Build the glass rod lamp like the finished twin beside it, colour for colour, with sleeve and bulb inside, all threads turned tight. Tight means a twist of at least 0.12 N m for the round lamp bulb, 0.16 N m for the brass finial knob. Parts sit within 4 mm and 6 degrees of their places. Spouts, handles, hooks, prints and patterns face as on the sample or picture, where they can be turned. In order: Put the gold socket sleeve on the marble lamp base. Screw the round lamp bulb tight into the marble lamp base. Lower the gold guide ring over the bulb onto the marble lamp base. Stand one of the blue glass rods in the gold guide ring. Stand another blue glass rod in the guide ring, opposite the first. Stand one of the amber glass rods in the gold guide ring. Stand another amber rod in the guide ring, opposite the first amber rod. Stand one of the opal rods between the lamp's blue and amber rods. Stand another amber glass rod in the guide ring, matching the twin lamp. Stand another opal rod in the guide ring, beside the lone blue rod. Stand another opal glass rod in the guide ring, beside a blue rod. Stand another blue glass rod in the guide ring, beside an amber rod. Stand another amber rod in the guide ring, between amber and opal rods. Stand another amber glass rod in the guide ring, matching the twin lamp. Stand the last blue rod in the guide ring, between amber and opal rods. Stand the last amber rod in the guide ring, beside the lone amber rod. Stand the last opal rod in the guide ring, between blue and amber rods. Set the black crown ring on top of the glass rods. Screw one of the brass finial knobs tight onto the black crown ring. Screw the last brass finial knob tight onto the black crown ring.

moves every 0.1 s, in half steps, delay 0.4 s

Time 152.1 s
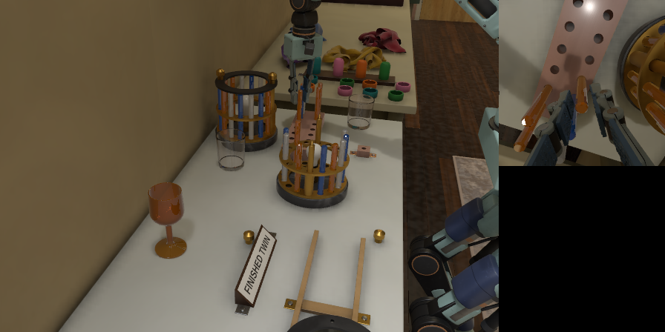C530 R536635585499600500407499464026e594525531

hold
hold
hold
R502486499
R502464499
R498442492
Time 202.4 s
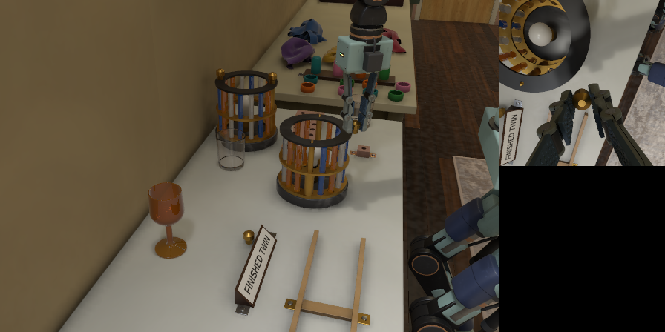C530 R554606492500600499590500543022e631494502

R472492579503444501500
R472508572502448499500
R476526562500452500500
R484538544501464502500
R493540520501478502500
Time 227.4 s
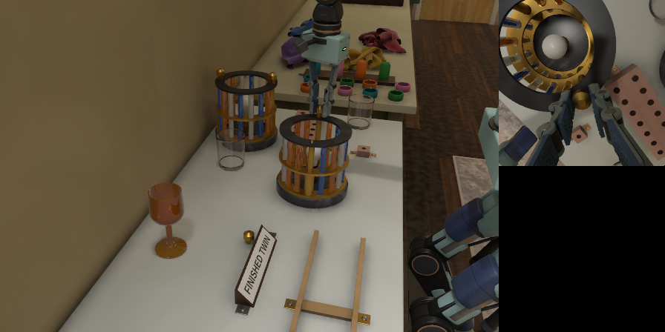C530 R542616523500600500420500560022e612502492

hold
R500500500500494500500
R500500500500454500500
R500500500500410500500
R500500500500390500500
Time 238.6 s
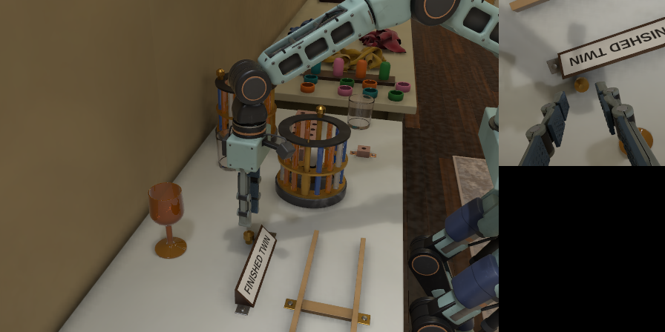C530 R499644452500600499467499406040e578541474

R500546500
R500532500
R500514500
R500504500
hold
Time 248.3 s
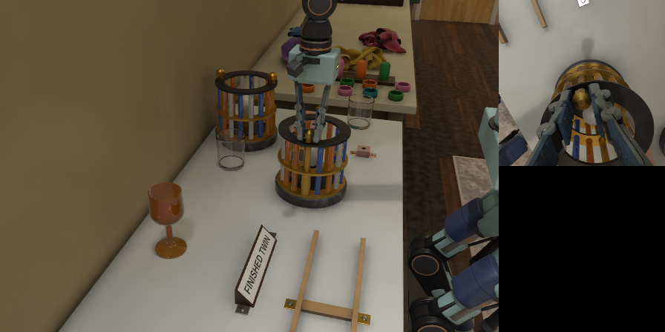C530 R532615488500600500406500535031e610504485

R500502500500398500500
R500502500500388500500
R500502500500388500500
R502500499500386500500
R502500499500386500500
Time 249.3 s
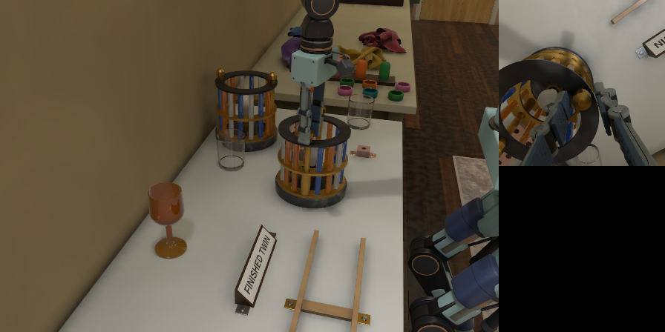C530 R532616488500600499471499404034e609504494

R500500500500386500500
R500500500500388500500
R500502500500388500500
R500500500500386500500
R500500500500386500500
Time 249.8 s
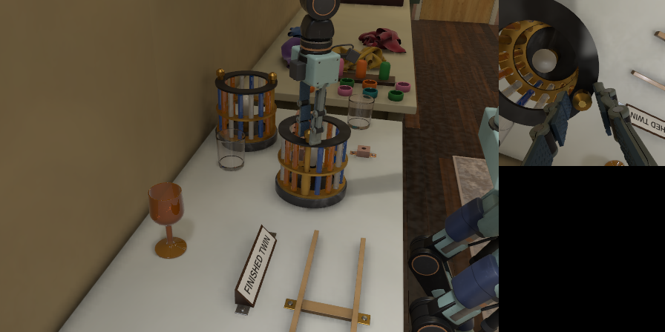C530 R532616488500600499569499428034e609504500

R500500500500388500500
R500500500500388500500
R500500500500388500500
R500500500500388500500
R500500500500388500500
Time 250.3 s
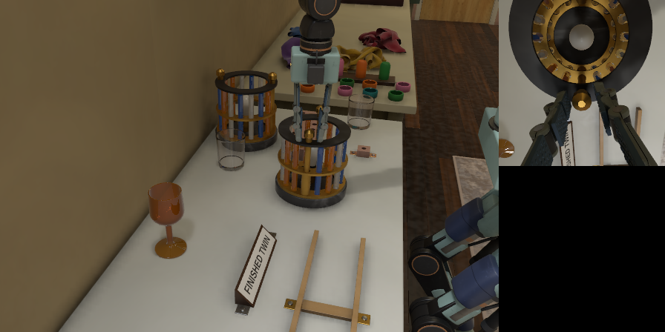C530 R532616488500600499599500515034e608505506

R500500500500386500500
R500500500500386500500
R500500500500414500500
R500500500500460500500
hold
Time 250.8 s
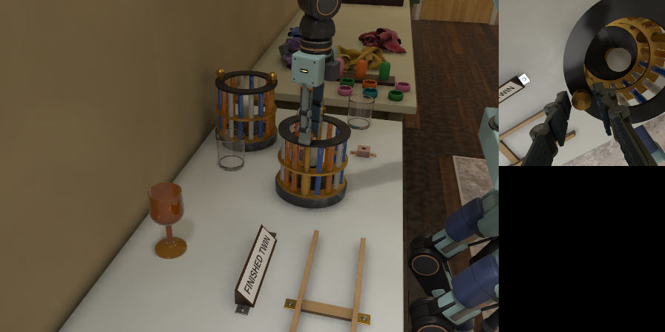C530 R532616488500600499524501597034e607507514

hold
hold
R500500500500500500486
hold
hold
hold
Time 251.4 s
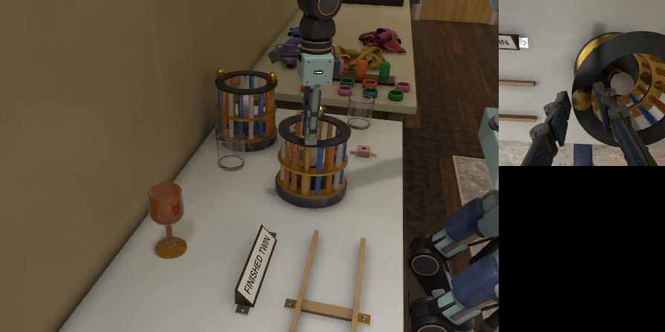C530 R532616488500600499496501600034e607508517

R500500500500526500500
R500500500500570500496
R500500500500602500500
R503500501500612500500
R503500501500614500500
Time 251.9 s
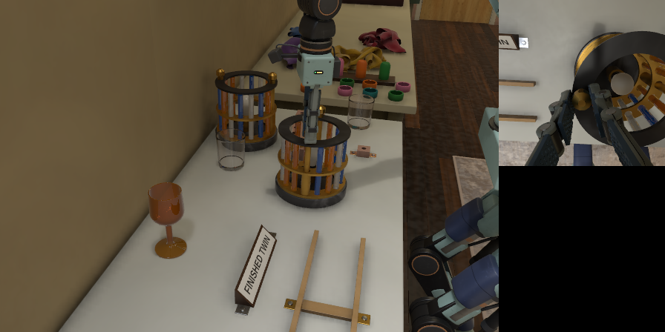C530 R532616488500600499511501599022e607508516

R503500501500612500500
R503500501500612500500
R503500501500612500500
R503500501500612500500
R502500499500612500500
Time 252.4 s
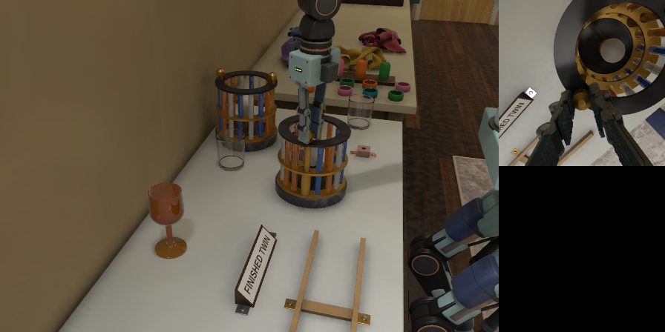C530 R532616488500600499592500540022e608505508

R502500499500614500500
R502500499500614500500
R502500499500614500500
R502500499500612500500
R502500499500612500500
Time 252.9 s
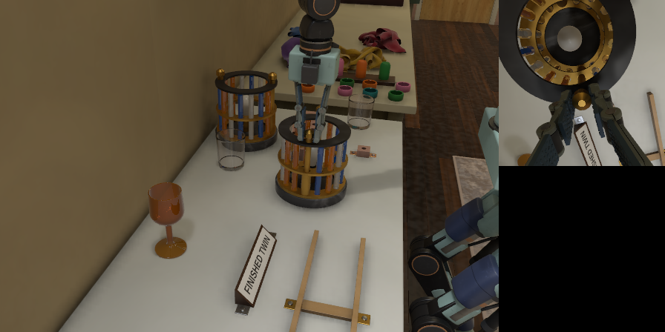C530 R532616488500600499586499449022e608504502

R502500499500614500500
R502500499500612500500
R502500499500612500500
R502500499500614500500
R502500499500614500500
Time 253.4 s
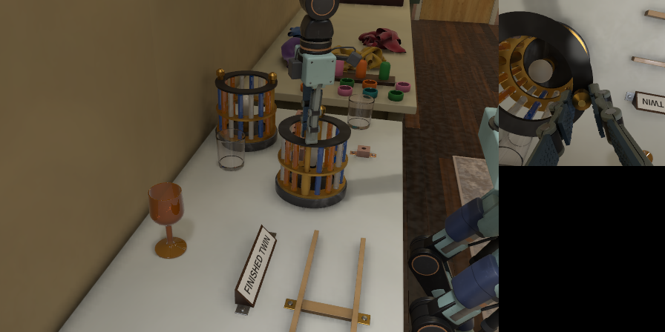C530 R532616488500600499496499400022e609504496

R502500499500612500500
R499500498500612500500
R499500498500612500500
R499500498500614500500
R499500498500588500500
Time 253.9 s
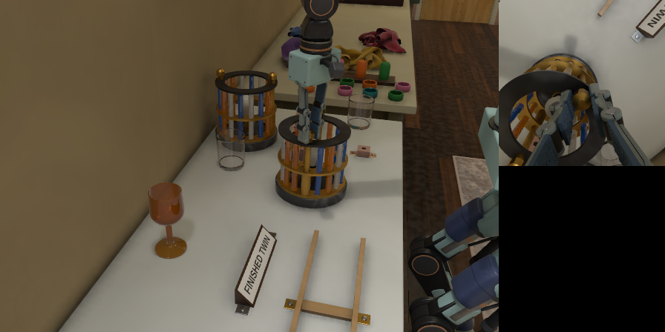C530 R532616488500600499411500455022e610504490

R499500498500542500500
hold
hold
R499500498500500500512
hold
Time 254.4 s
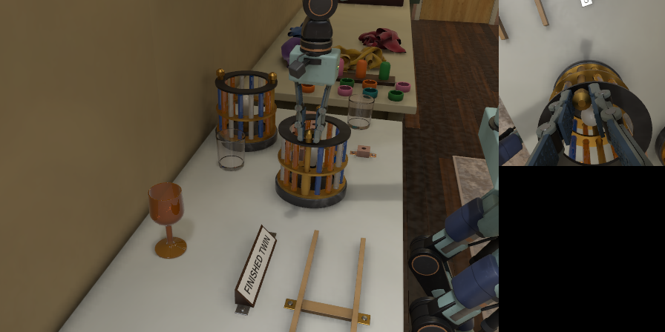C530 R532616488500600500406500535022e610504485

hold
hold
R501500502500492500500
R501500502500452500500
R500500500500410500500
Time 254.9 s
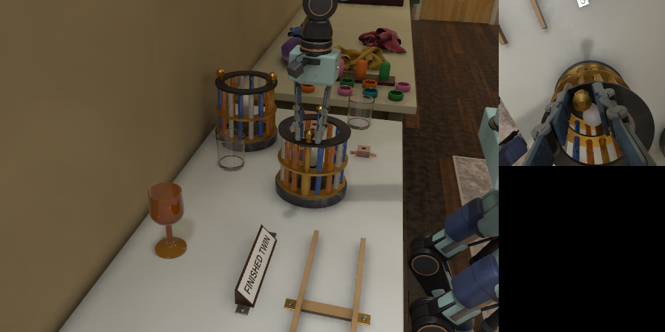C530 R532616487500600500406500535034e610504485

R500500500500392500500
R500500500500388500500
R501500502500388500500
R501500502500386500500
R500500500500386500500
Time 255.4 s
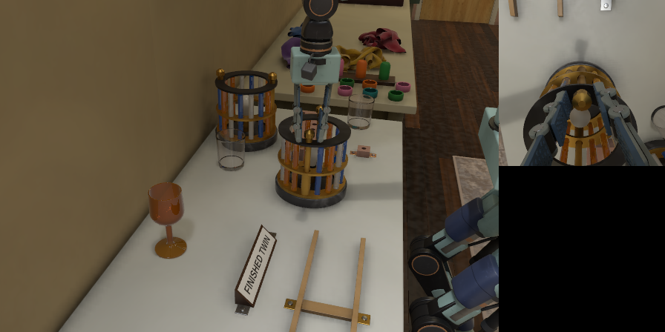C530 R532616488500600499402500479034e610504488

R500500500500388500500
R500500500500388500500
R500500500500386500500
R500500500500386500500
R500500500500388500500
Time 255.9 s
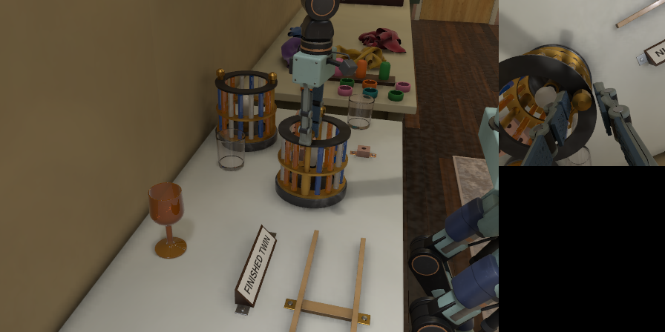C530 R532616488500600499470499405034e609504494

R500500500500386500500
R500500500500386500500
R500500500500388500500
R500500500500386500500
R500500500500386500500
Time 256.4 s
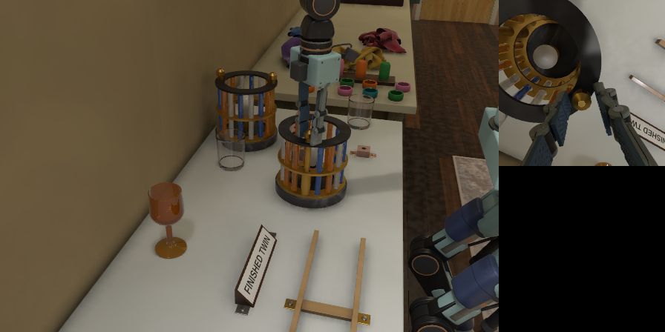C530 R532616488500600499576499435034e609504501

R500500500500388500500
R500500500500388500500
R500500500500386500500
R500500500500386500500
R500500500500386500500
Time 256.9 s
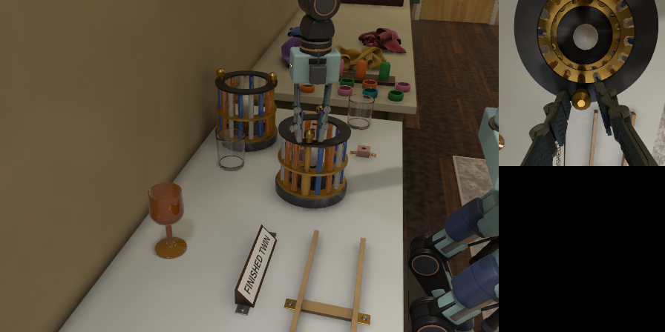C530 R532616488500600499597500525034e608505507

R500502500498388501500
R500502500498396501500
R501500502500434500500
R500500500500476500500
hold
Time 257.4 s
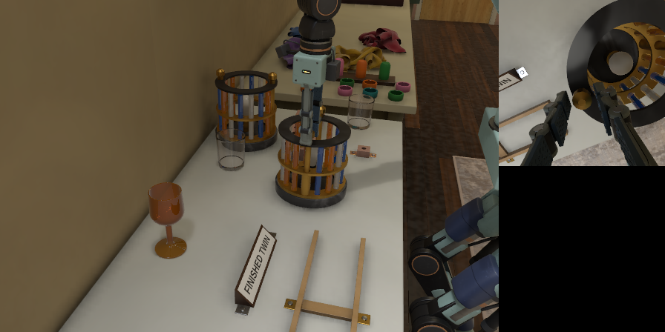C530 R532616488500600499516501599034e607507515

hold
R500500500500500500485
hold
hold
hold
R500500500500508500500
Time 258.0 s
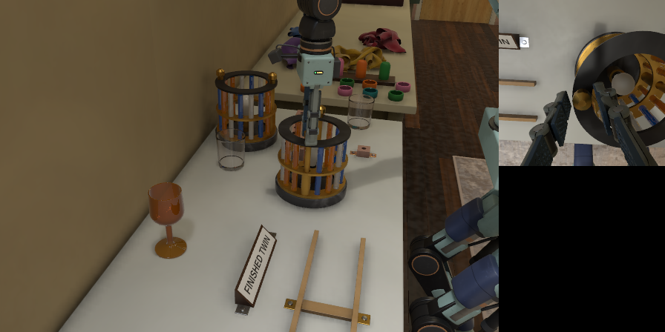C530 R532616488500600499496501600034e607508517

R500500500500548500500
R502500499500590500496
R502500499500608500500
R500500500500612500500
R500500500500612500500
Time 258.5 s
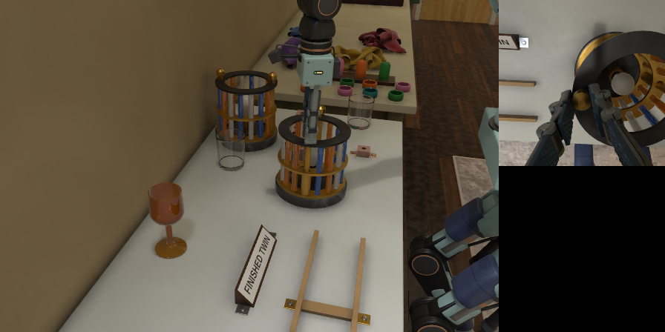C530 R532616488500600499511501599022e607508516

R500500500500614500500
R502500499500612500500
R502500499500612500500
R502500499500614500500
R500500500500614500500
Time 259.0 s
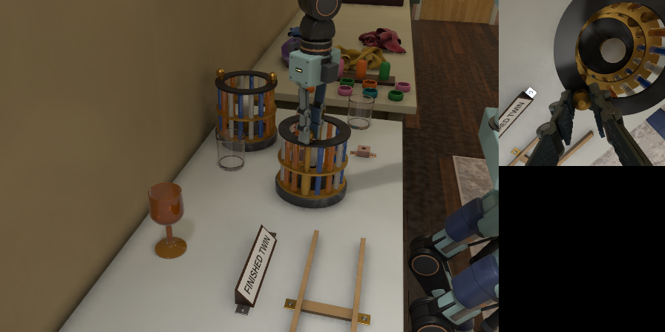C530 R532616488500600499592501540022e608505508

R502500499500612500500
R502500499500614500500
R502500499500612500500
R502500499499612498500
R502500499500612500500
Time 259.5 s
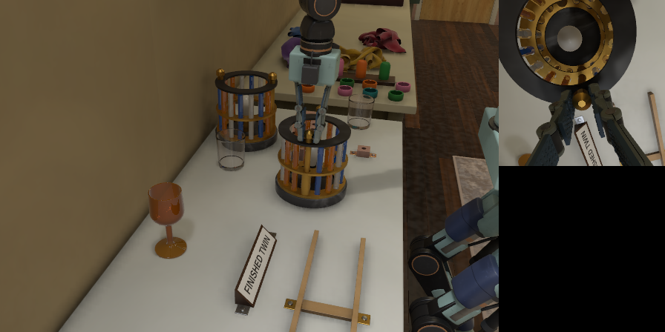C530 R532616488500600499586500448022e609504501

R502500499500612500500
R502500499500614500500
R502500499500612500500
R502500499500614500500
R502500499500614500500
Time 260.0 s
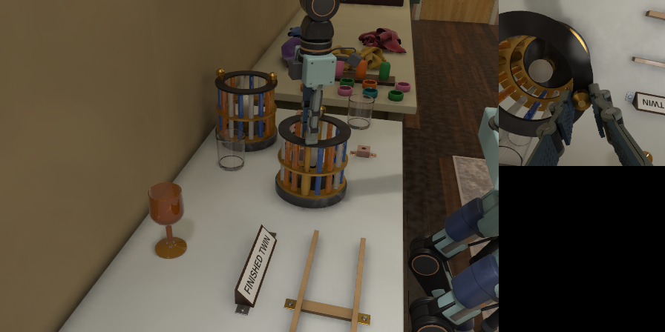C530 R532616488500600500497500400022e609504495

R502500499500612500500
R502500499500612500500
R502500499500612500500
R502500499500604500500
R502500499500566500500
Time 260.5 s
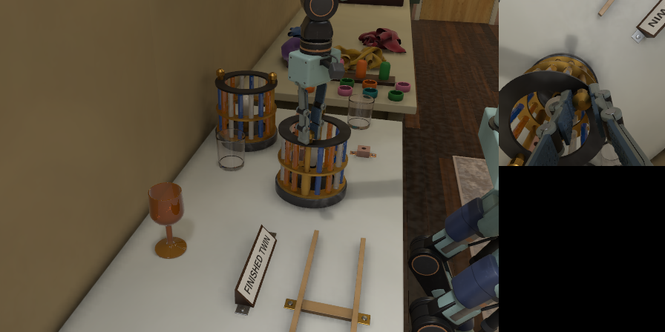C530 R532616488500600500407500464022e609504489

hold
hold
hold
R502500499500498500512
hold
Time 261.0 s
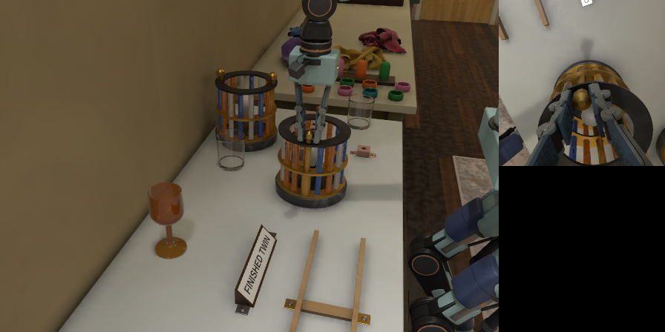C530 R532617488500600500406500535022e609504485

hold
hold
R498500501500474500500
R500500500500430500500
R500500500500398500500
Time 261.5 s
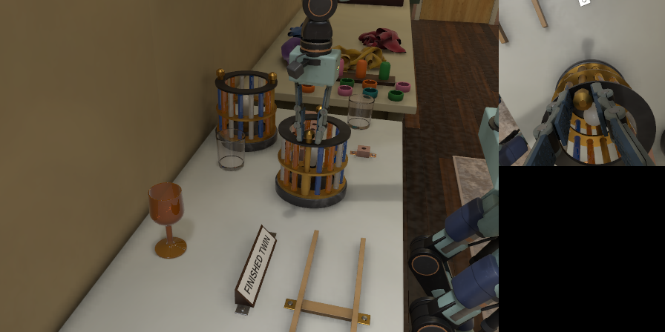C530 R532616488500600500406500534034e610504485

R500500500500388500500
R500500500500388500500
R501500502500388500500
R501498502500388500500
R500498500500388500500
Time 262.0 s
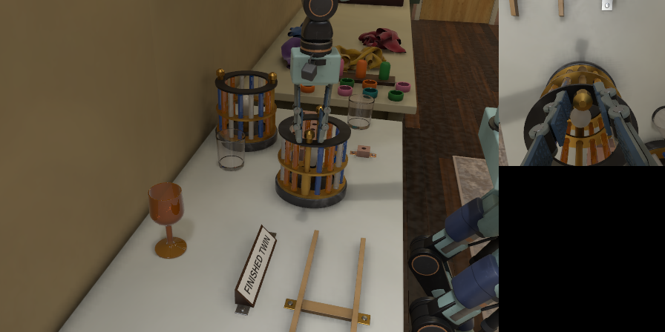C530 R532617488500600500405500469034e609504489

R500500500500386500500
R500500500499386498500
R500500500499388498500
R500500500500388500500
R500500500500388500500
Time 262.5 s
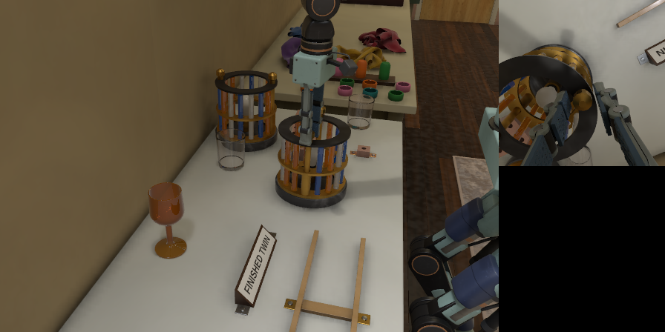C530 R532616488500600500470500404034e609503495

R500502500500386500500
R500502500500388500500
R500500500500386500500
R500500500500386500500
R500500500500388500500
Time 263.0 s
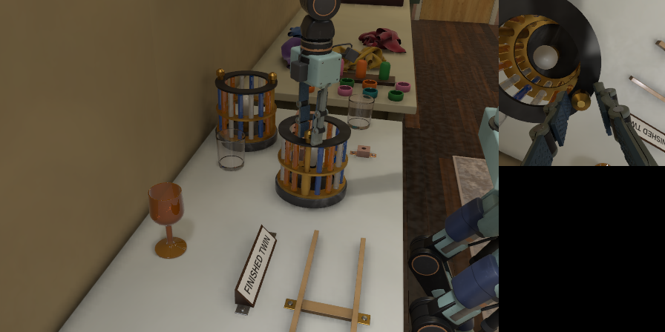C530 R532616488500600499576499435034e609504501

R500500500500388500500
R500500500500386500500
R500500500500386500500
R500500500500388500500
R500500500500386500500
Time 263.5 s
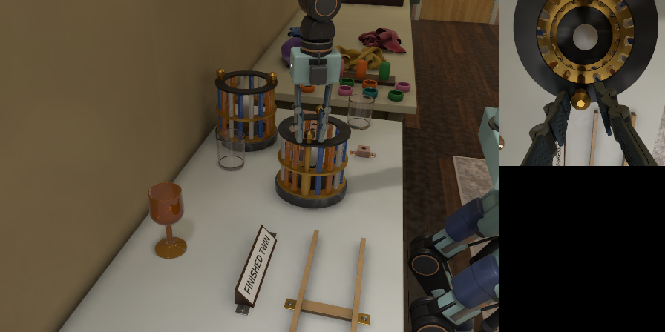C530 R532616488500600500597500525034e608505508

R500500500500388500500
R500500500500414500500
R500500500500458500500
hold
hold
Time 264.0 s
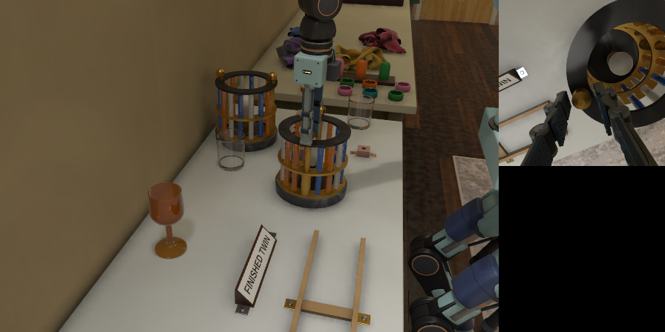C530 R532616488500600499514501599034e607508516

R500500500499502498485
hold
R500500500500500500500
R500500500
R500500500500508500500
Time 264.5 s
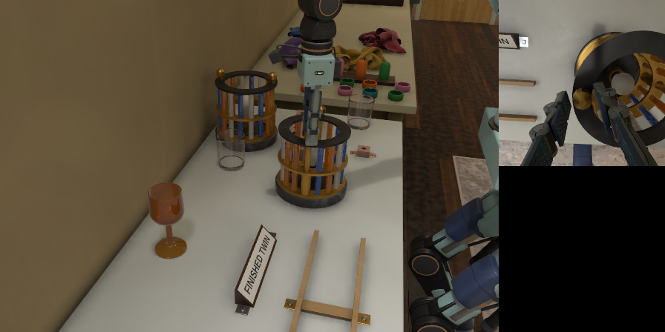C530 R532616488500600499496501600033e606508517

R500500500500548500496
R500500500500590500500
R500500500500608500500
R500500500500612500500
R500500500500612500500
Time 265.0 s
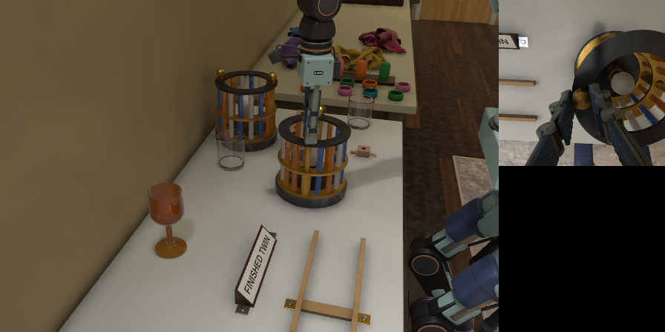C530 R532616488500600499503501600022e607508516

R500500500500612500500
R500500500502612499500
R501500502502614499500
R501500502502614499500
R501500502502614499500
